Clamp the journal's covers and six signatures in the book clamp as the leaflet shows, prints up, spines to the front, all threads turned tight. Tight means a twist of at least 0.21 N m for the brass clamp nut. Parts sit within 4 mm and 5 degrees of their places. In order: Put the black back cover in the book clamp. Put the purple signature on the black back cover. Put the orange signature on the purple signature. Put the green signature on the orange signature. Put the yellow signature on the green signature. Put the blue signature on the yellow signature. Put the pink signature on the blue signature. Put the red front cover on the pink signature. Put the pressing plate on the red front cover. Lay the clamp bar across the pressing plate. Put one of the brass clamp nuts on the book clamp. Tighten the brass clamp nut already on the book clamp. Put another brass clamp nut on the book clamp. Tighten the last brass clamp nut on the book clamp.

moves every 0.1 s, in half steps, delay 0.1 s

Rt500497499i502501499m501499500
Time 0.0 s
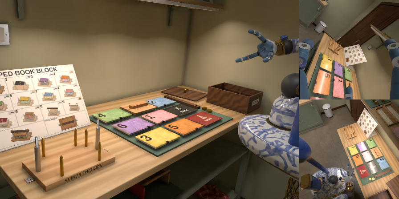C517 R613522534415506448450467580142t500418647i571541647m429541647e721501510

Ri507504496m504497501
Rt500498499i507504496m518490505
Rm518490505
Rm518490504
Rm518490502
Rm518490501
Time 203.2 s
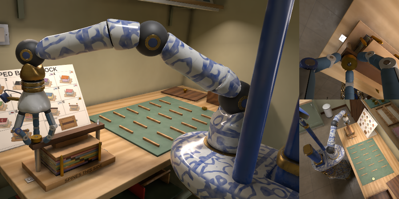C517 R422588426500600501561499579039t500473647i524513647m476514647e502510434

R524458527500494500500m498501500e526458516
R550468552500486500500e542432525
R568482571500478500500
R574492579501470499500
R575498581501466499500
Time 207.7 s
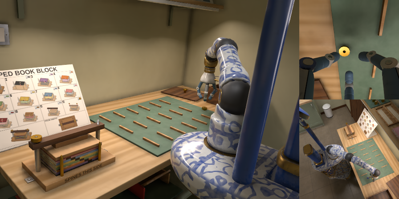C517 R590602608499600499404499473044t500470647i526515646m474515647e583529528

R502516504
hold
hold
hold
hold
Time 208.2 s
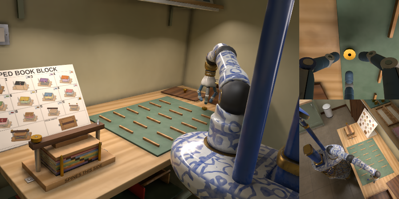C517 R591606609500600500404500472044t500470647i526515646m474515647e583531529

hold
R499498499
hold
hold
hold
R499514501
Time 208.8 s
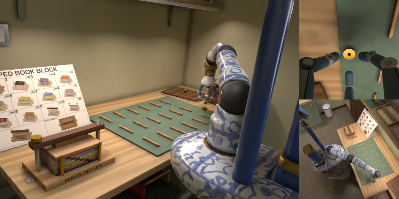C517 R591606609500600500404500472044t500470647i526515646m474515647e583530529

R497530500
R497538500
R499540499
R500536500
R500526500
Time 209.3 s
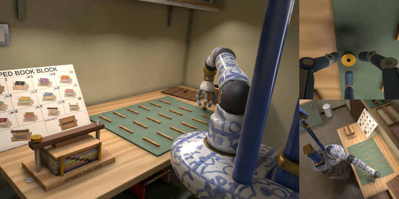C517 R590615609500600500404500472044t500470647i526515646m474515647e583534530

R500514500
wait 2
Rt500503500i498499500m503498500
Rt500505500i496498500m505497500
Rt500505500i496498500
Rt500505500i496498500m505497500
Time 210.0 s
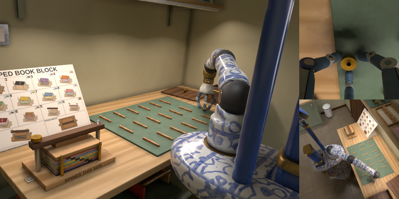C517 R590617609500600500404500472038t500474647i524514646m477513647e583535530

Rt500505500i496498500m505497500
R500500500t500505500i496498500m505497500
Rt500505500i496498500m505497500
Rt500503499i497498499m504498498
Rt500507497i491495496m510494495
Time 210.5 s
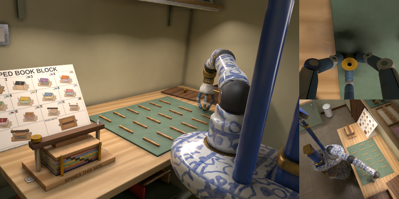C517 R590617609500600500404500472028t500478647i520512647m481511648e583535530

Rt500512494i485491492m515491491
R500498500t500513493i483491491m517490490
R500484500m516490491
R500466500t500512495
R500448500t500512495m515490492
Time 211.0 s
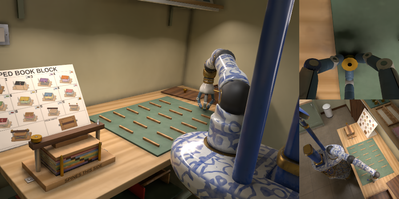C517 R590615609500600500404500472026t500480646i520511646m483511646e583533530

R500440500
R500446500
R501460499
R500478500
hold
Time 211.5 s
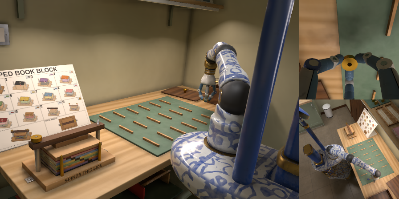C517 R591602609500600500404500472026t500479646i519511646m483510646e583529528

hold
hold
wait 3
R501500499
hold
hold
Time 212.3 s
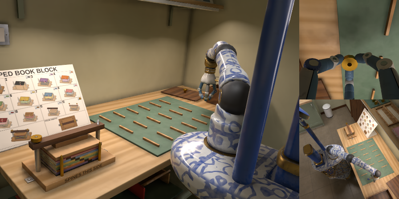C517 R591602609500600500404500472026t500479646i519511646m483510646e583529528

hold
R482496484
R465492462500494500500
R447486443501484501500i484493492m514489492
R437484430500474500500
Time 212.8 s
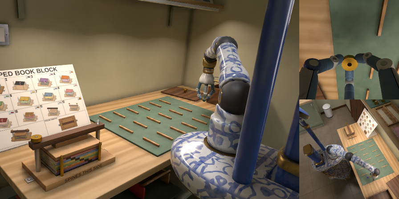C517 R584601602500600500406500467026t500479646i519511646m483510646e581515523

R432484426500466500500
R436486427500462500500
R438486429497462500500
R435486429497462500500
R434486430499462499500
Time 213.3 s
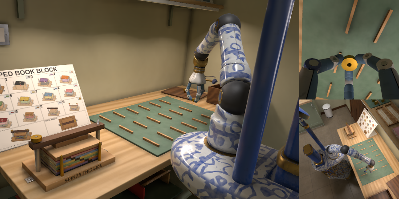C517 R567597583500600501422500438026t500479646i519511646m482509646e575496511

R437486430499462499500
R438486429497462500500
R437486430499462501500
R437486430499462501500i485491493m516491492
R437486430497462500500
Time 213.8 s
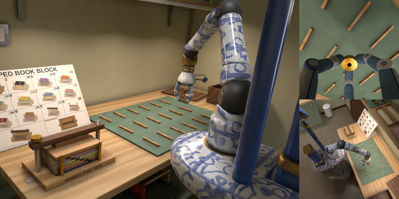C517 R549594563500600501449501414026t500479646i519511646m482510646e571485499

R438486432497462500500
R437486430500462500500
R438486432500462500500
R437486430499462501500t500510496i487493494m512491494
R437486430497462500500t500512495i485492493m514490492
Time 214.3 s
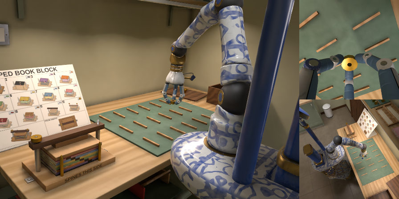C517 R532590545500600501482501402026t500479646i519511646m483510646e567479489

R438486432499462499500m515490492
R437486430500462500500
R437486430499462501500
R438486432497464500500
R438486432497462500500
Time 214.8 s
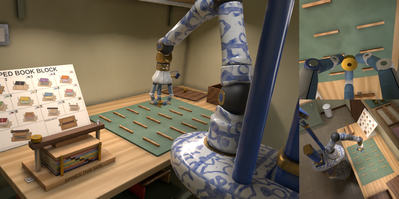C517 R515586526500600500517500401026t500479646i519511646m482510646e563476481

R437488430499462501500
R437486430500462500500
R437486430500462500500
R438486432499462501500
R437486430499464501500
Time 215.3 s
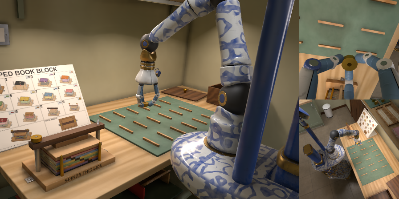C517 R498583507500600501551500414026t500479646i519511646m482510646e558475476

R437486430499464501500
R437488430500462500500
R435486432500462500500
R437486430499462501500
R438486432499462501500
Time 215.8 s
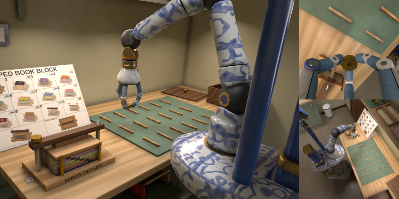C517 R481579489500600501577500436026t500479646i519511646m482510646e551476476

R438486432499462501500
R437488430499464501500
R435488429500468500500
R438490432500472500500
R454504449499482501500
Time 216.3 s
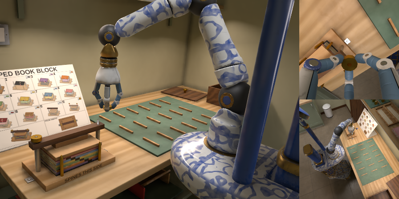C517 R464576470501600501593500464026t500479646i519511646m482510646e538482477

R476518473
R491516489
R497506497500500500500
hold
hold
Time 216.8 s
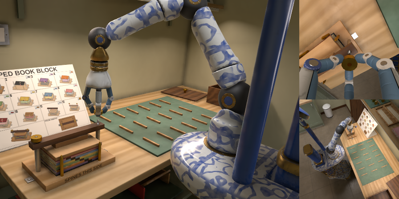C517 R460579466500600500594500467026t500479646i519511646m482510646e534484477

R500512503
R499524504
R497524503500502500500
R499516501
R500512500
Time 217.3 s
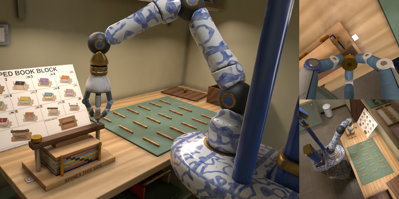C517 R460584467500600500594500466026t500479646i519511646m482510646e532486478

R500512500
hold
hold
Rt500511496i487493494m513492494
Rt500509496i489495495m510493495
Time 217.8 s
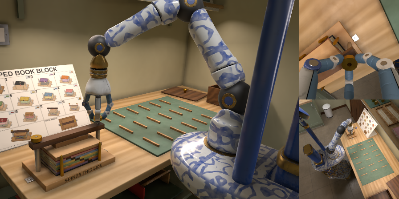C517 R460585467500600500594500466026t500479646i519511646m482510646e532486478

R501500501
R501508501
R500514500
hold
hold
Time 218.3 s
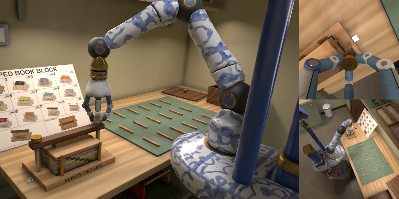C517 R460587467500600500594500466026t500479646i519511646m482510646e531487479

R500502500t500510496i488493494m512492494
Rt500509497i490494496m511493495
R500502500500506500500t500510496i487492494m513492493
R500502500500544500500t500512495i486492493m515491492
R500502500500584500500t500513494i485492492m515490492
R500502500500604500500
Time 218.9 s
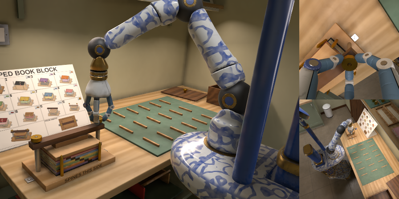C517 R460587467500600500579500439026t500479646i520510646m483510646e531486476

R500502500500608500500i484493492
R501502501500610500500
R501502501500610500500
R501502501500610500500
R500502500500610500500
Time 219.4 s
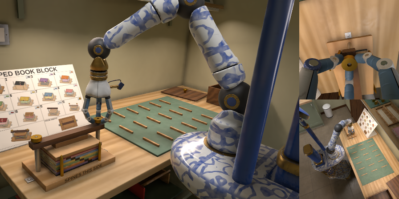C517 R460587467500600500491500400025t500479646i519510645m483510646e530483469

R500502500500610500500
R501502501500610500500
R501502501500608500500
R501502501500608500500
R500502500500610500500
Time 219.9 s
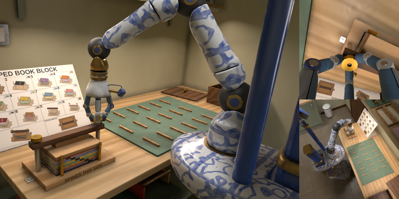C517 R460587467500600501411501454025t500480646i519510645m483510646e529482463

R500502500500608500500
R501502501500610500500
R501502501500610500500
R500502500500610500500
R500502500501610501500
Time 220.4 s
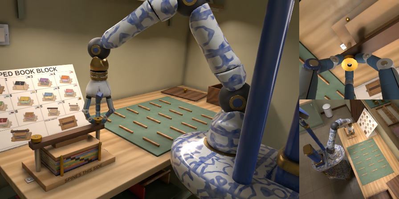C517 R460587467501600500413501549025t500479646i519510645m483510646e528482457

R500502500501610501500i484493493m514489493
R501502501500610500500
R501502501500608500500
R501502501501608501500
R501502501501608501500
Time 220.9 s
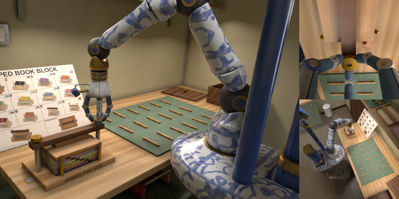C517 R460587467501600500495500600025t500479646i519510646m483510646e528482451

R501502501500608500500
R501502501500610500500
R501502501501610501500
R501504501501610501500
R501504501500602500500
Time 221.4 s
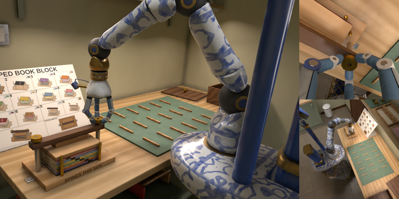C517 R460587467500600500581500559025t500479646i519510646m483510646e527482445

R500502503501566499500
R501502501501526499500
hold
hold
R501504501500498500500t500510496i488496495m511492494
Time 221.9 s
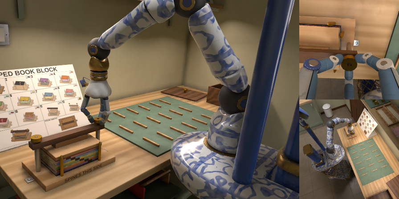C517 R460587467500600500594500533026t500479646i519510646m483509646e526483443

R501504501500494500500t500503499i496498499m504497499
R501502501500480500500t500499500i501500500m499500500
R501502501500462500500t500499500m499501500
R501504501500432500500t500499500i502501500m499501500
R500502500500404500500t500498500i502501500m499502500
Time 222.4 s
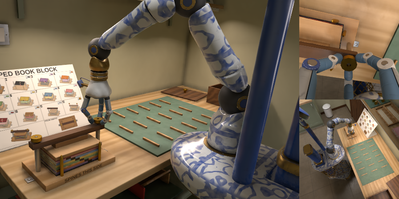C517 R460588467500600500580500559030t500476647i521511646m480510647e526483445

R500498500500390500500t500496500i504502500m495504500
R500498500500388500500t500496500i503502500
R500500500499390499500
R500500500499390499500
R499498501500388500500i500501501
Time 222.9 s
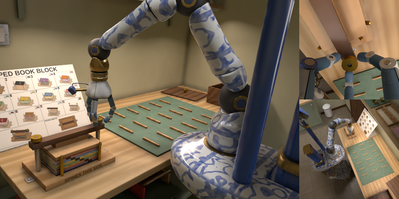C517 R460588467501600500491500600039t500472647i524513646m476514647e527482452

R500498500500388500500
R500498500500388500500e502500515
R500500500500390500500
R500500500499390499500
R500500500499388499500
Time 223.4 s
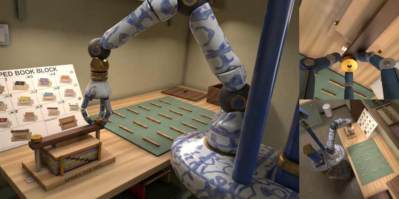C517 R460588467500600500410500543040t500472647i524514647m475514647e528482457

R500500500500388500500
R500498500500388500500
R500498500500390500500
R500500500500390500500
R500500500500390500500
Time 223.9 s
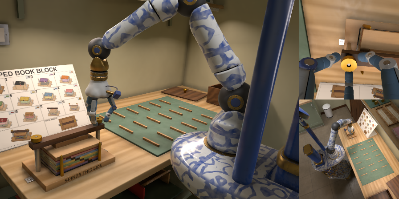C517 R460587467500600500416500445040t500472647i524514647m475514647e530482463

R500500500500388500500
R500500500501390499500
R500500500501388499500
R500498500500388500500
R500498500499388499500
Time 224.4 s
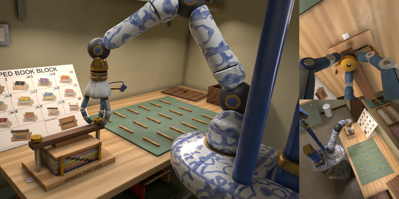C517 R460587467500600501505501400040t500472647i524514647m475514647e530484470

R501500499499388499500
R500500500500388500500
R500500500500388500500
R500500500500388500500
R500500500500390500500
